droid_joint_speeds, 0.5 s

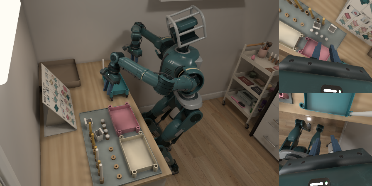R joints 107 58 -82 134 -69 99 49, 302 -197 222, 1 0 -100, 48 -88 0, 34. L joints 119 36 -102 90 -86 90 78, 541 196 279, 30 13 -94, 44 -90 1, 28. Torso joints 344. Base. Camera 617 1196 1049, -21 -76 -61, -98 21 7

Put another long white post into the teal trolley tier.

[0.00, 0.00, 0.00, 0.00, 0.00, 0.00, 0.00, 0.69, -0.10, 0.33, -0.05, -0.15, -0.13, -0.10, -0.45, 0.75, 0.000, 0.000, 0.000, 0.000]
